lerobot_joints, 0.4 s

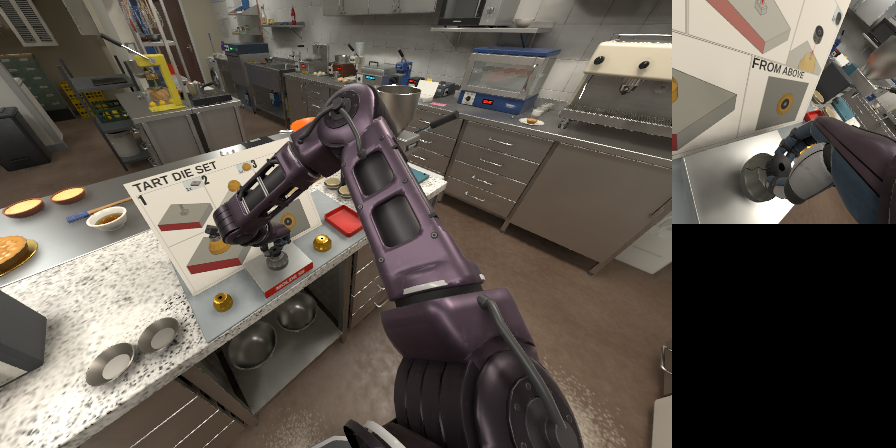R joints 119 29 -143 104 76 -72 134, 522 -217 90, 0 0 -100, 49 -87 0, 22, tips 14 22 104, 20 57 105, 5 57 105, -8 34 53, -18 33 48. Torso joints 684. Base. Head -43 41. Camera 114 -58 534, 56 -51 -65, -68 -74 0
{"j1.pos": 118.7, "j2.pos": 28.6, "j3.pos": -142.7, "j4.pos": 104.4, "j5.pos": 76.4, "j6.pos": -72.1, "j7.pos": 134.4, "grip.pos": 27, "thumb_x.pos": 13.6, "thumb_y.pos": 22.4, "thumb_z.pos": 104.0, "index_x.pos": 19.8, "index_y.pos": 57.2, "index_z.pos": 104.8, "middle_x.pos": 4.8, "middle_y.pos": 57.1, "middle_z.pos": 104.5, "ring_x.pos": -8.2, "ring_y.pos": 33.9, "ring_z.pos": 53.0, "little_x.pos": -17.8, "little_y.pos": 32.6, "little_z.pos": 48.0, "t1.pos": 683.9, "forward.pos": 0.0, "left.pos": 0.0, "turn_left.pos": 0.0, "pan.pos": -42.7, "tilt.pos": 40.8}

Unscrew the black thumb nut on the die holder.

{"j1.pos": 113.2, "j2.pos": 52.5, "j3.pos": -130.2, "j4.pos": 114.3, "j5.pos": 53.3, "j6.pos": -55.2, "j7.pos": 85.9, "grip.pos": 9, "thumb_x.pos": 14.5, "thumb_y.pos": 50.1, "thumb_z.pos": 92.8, "index_x.pos": 17.9, "index_y.pos": 43.5, "index_z.pos": 100.3, "middle_x.pos": 4.8, "middle_y.pos": 45.2, "middle_z.pos": 99.5, "ring_x.pos": -8.2, "ring_y.pos": 34.0, "ring_z.pos": 50.1, "little_x.pos": -17.4, "little_y.pos": 32.9, "little_z.pos": 45.4, "t1.pos": 683.4, "forward.pos": 0.0, "left.pos": -0.1, "turn_left.pos": 0.0, "pan.pos": -42.7, "tilt.pos": 40.8}
